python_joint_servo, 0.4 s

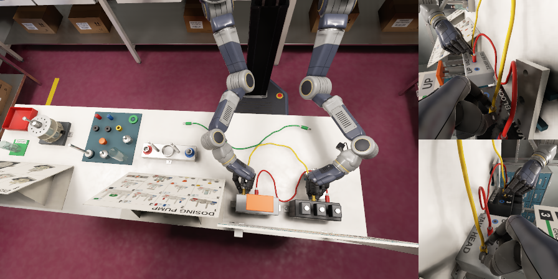R joints -21 55 43 57 17 -71 -128, 722 -80 922, 78 1 -63, -1 100 0, 0, tips 17 37 123, 17 58 126, 6 45 62, -10 43 56, -22 42 51. L joints -4 54 30 54 30 -76 -130, 723 174 922, 78 -2 -63, 2 100 -1, 0, tips 17 -38 124, 16 -59 126, 7 -45 62, -10 -43 56, -22 -42 51. Torso joints 549. Base. Camera 826 -109 1810, -32 -13 -94, -9 99 -10
right.servo_j([-0.371, 0.963, 0.756, 1.000, 0.303, -1.234, -2.228])
right.gripper.move(0.000)
right.move_thumb(0.017, 0.037, 0.123)
right.move_index(0.017, 0.058, 0.126)
right.move_middle(0.006, 0.045, 0.062)
right.move_ring(-0.010, 0.043, 0.056)
right.move_little(-0.022, 0.042, 0.051)
left.servo_j([-0.073, 0.939, 0.526, 0.942, 0.521, -1.334, -2.269])
left.gripper.move(0.000)
left.move_thumb(0.017, -0.038, 0.124)
left.move_index(0.016, -0.059, 0.126)
left.move_middle(0.007, -0.045, 0.062)
left.move_ring(-0.010, -0.043, 0.056)
left.move_little(-0.022, -0.042, 0.051)
torso.move(0.549)
base.move(0.000, 0.000, 0.000)

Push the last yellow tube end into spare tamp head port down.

right.servo_j([-0.388, 0.940, 0.757, 1.044, 0.308, -1.231, -2.220])
right.move_thumb(0.017, 0.036, 0.123)
right.move_index(0.017, 0.059, 0.126)
right.move_middle(0.006, 0.045, 0.063)
right.move_ring(-0.011, 0.043, 0.056)
right.move_little(-0.021, 0.042, 0.051)
left.servo_j([-0.083, 0.913, 0.529, 0.983, 0.525, -1.326, -2.263])
left.move_thumb(0.017, -0.036, 0.124)
left.move_index(0.016, -0.060, 0.126)
left.move_middle(0.007, -0.045, 0.063)
left.move_ring(-0.010, -0.043, 0.055)
left.move_little(-0.021, -0.041, 0.052)
base.move(0.001, 0.000, 0.000)
